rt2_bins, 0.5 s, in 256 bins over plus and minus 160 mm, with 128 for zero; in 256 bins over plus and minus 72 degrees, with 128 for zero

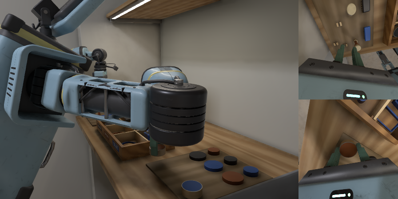R 350 -306 64, 0 0 -100, 84 54 0, 50. L 491 353 155, 0 0 -100, -64 -77 0, 24. Base. Camera -85 -843 358, 59 78 -19, 79 -61 -4

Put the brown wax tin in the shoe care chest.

0 137 212 148 128 128 128 162 128 128 128 128 128 128 199 128 128 128
